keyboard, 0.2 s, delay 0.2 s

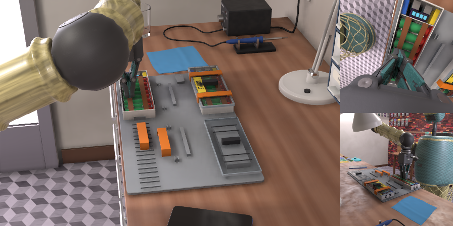R -116 666 1247, 1 100 0, 99 -1 13, 0. Camera 713, -1 51 86, 100 2 0

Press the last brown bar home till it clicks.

> d8 r12 s8 e3
